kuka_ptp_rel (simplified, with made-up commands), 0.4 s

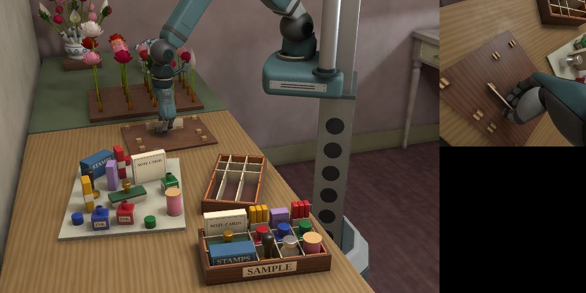R joints -48 40 99 35 -81, 428 362 38, 44 -40 -80, -46 67 -59, 19, tips 15 30 124, 21 64 125, 4 64 125. Torso joints 618. Base. Camera -133 1672 637, 25 -86 -44, -96 -26 -2

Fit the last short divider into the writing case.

PTP_REL {A1 0.00, A2 0.27, A3 0.00, A4 -0.27, A5 0.00}
GRIP(11.6)
SET_thumb({thumb_x -0.2, thumb_y 4.1, thumb_z 0.0})
SET_index({index_x 0.0, index_y -4.1, index_z 0.0})
SET_middle({middle_x 0.0, middle_y -5.1, middle_z 0.0})
